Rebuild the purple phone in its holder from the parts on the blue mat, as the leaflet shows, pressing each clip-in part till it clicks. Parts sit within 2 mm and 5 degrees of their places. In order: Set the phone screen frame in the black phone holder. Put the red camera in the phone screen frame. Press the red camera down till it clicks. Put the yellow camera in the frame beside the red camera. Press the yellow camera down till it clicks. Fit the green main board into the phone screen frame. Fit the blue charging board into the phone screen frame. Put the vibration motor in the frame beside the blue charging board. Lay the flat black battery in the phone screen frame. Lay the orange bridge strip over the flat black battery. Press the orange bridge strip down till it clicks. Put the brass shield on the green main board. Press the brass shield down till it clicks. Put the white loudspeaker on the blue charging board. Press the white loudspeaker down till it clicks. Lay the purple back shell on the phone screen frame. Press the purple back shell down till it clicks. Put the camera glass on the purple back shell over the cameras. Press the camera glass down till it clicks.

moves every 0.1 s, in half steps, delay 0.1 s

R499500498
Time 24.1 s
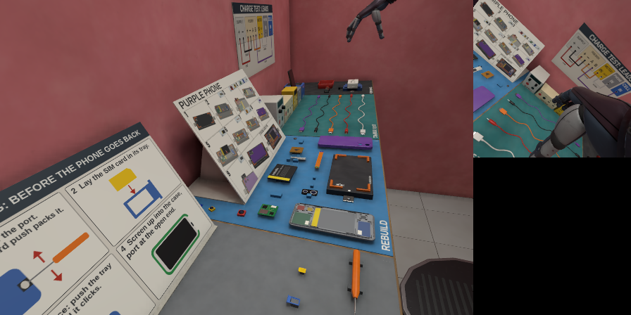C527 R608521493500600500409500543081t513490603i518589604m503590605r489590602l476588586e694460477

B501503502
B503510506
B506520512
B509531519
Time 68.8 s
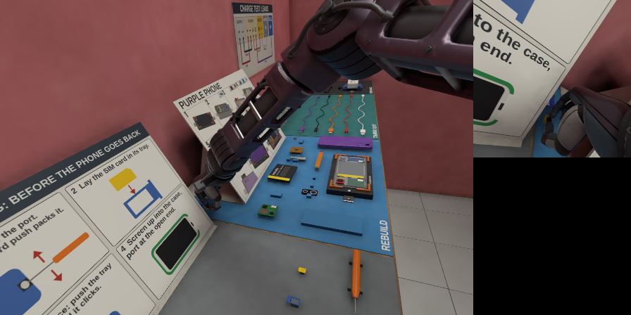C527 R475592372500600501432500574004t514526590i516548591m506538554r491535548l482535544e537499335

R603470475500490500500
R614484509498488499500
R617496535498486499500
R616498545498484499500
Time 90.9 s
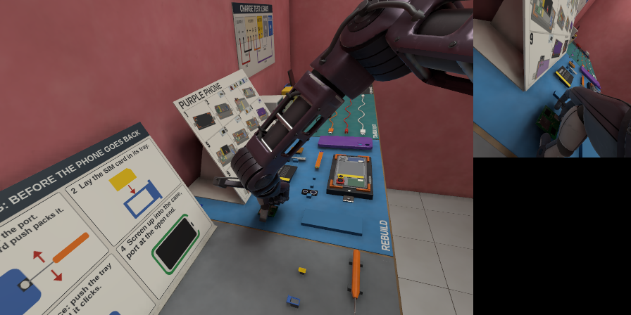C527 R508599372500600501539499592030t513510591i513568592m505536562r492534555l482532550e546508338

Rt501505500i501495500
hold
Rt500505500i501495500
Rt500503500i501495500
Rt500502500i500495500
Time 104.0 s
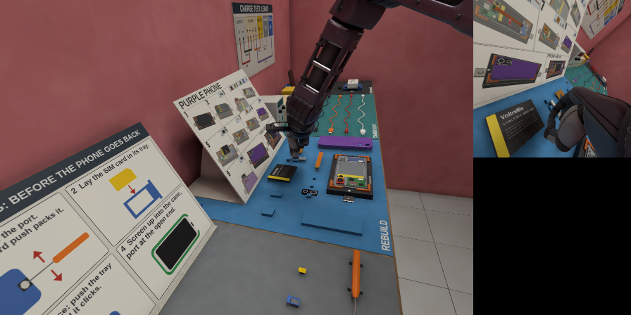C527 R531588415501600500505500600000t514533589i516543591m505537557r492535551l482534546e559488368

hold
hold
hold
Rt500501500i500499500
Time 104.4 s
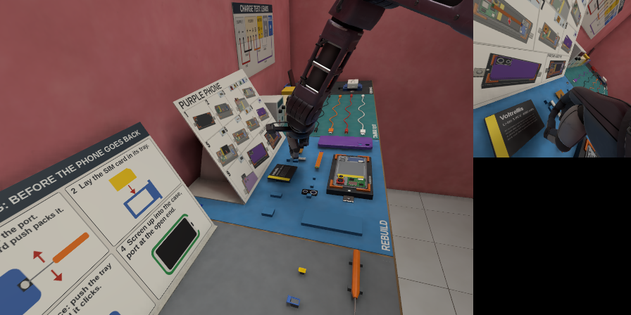C527 R531588415501600500505500600000t514533589i516543591m505537557r492535551l482534546e559488368

Rt503502500i500503503m500500501
Rt519511500i498520510m499499514r500498506l500500501
Rt533523495i499552507m498521542r499504531l501498513
Rt534533485i504569490m498565543r495539549l494515537
Rt520538476i506552485m499591513r494585527l487551536
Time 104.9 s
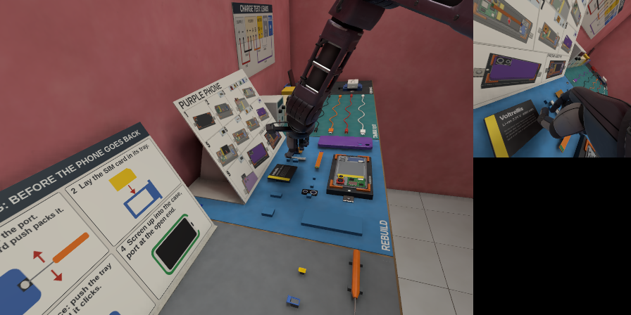C527 R531588415501600500505500600008t545552587i515591600m504555599r491538582l483532562e559488369

Rt503534474i507525486m500573488r495579504l483567514
Rt496522484i504507494m501528487l487550495
Rt498509493i501500500m500504497r499513490l495520491
Rt498496504i495481514m499481511r500497502l498505496
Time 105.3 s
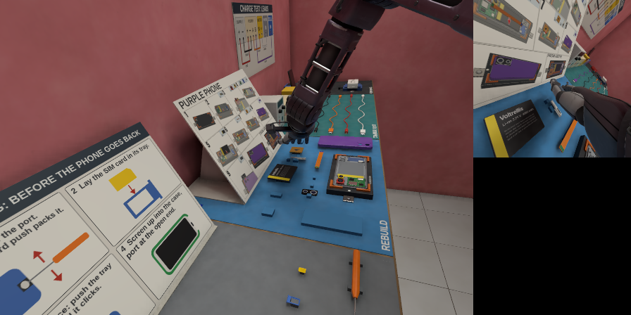C527 R531588415501600500505500600023t551585563i522616586m504623591r486616588l466595579e559488369

Rt494482510i492453522m499439509r502458514l502483508
Rt484470510i494433516m501418481r505424496l511449502
Rt474462502i498443505m502437463r506428465l515439481
Rt476470495i501467498m502472463r503459456l512456466
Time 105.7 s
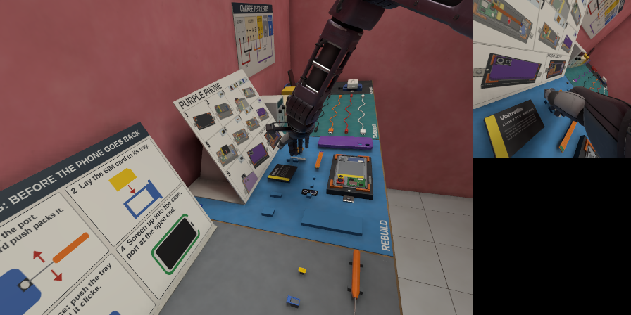C527 R531588415501600500505500600000t539564574i514563608m504550591r490557595l473561587e559488369

Rt483480495i501486497l507485471
Rt493492497i500495499m501499493l503498488
Rt496498498i500497499r500500497l501500495
R491488489504492499500t498499499i500498499l500500497
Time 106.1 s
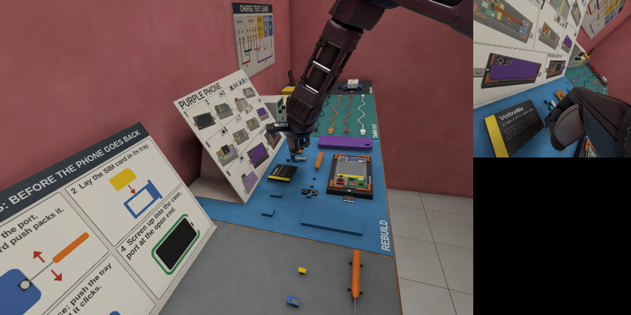C527 R531588415501600500505500600000t520538569i514541605m505537563r491534557l481532553e559488368

R475470476509480496500t499499499
R454462458514466494500t499499499
R430466439519456491500t499500499i500501501
R413476426524450494500
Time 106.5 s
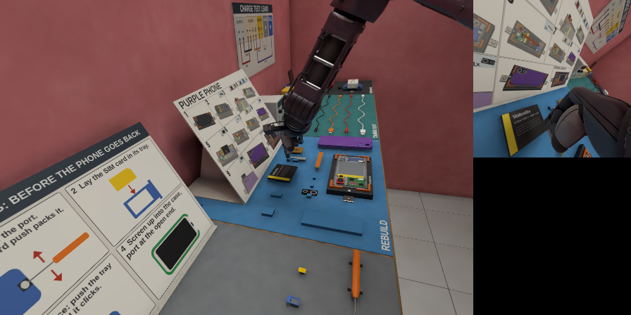C527 R523582408504599510484491598000t518536568i515539604m506537562r491534556l481533550e559484367

R406484422526446497500i500501500
R404490419525446499500i500501500
R406496420525446499500
R408498422526446503500i500499500
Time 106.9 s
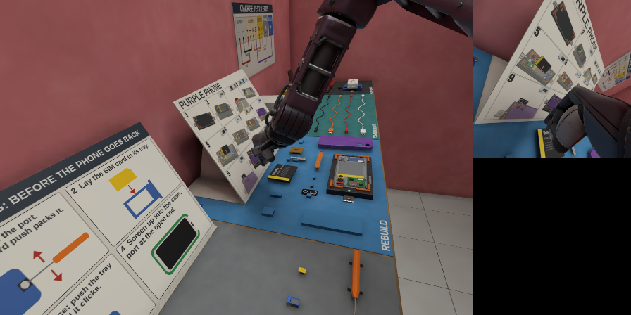C527 R506580395500597526454477586000t518537568i515540604m506537562r491534556l481533550e555485367

R405500424525444507500
R407502426524446509500i500499500
R405502430524446511500i500501500
R407508453521448512500i500501500
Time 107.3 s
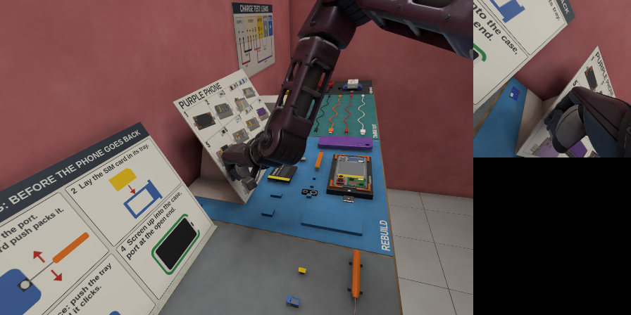C527 R487580381483590540427461557000t518537568i515539604m506537562r491534556l481533550e547492367

R413516484517454513500
R422530518511466511500
R428542540507482506500i500501501
R438542545
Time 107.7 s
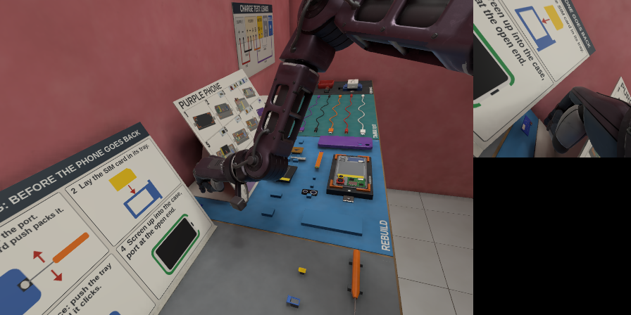C527 R467585380464583542418450529000t518537568i515538604m506537562r491534556l481533550e536503365

R449536535
R469522522i499501500
R487508511
hold
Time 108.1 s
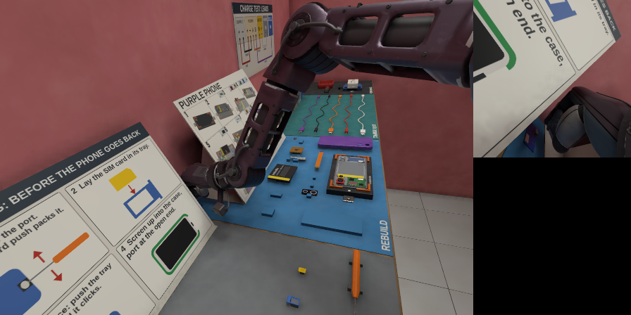C527 R459590385464583542418450528000t518537568i515539604m506537562r491534556l481533550e531508363

hold
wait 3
R502500499
R502500501
hold
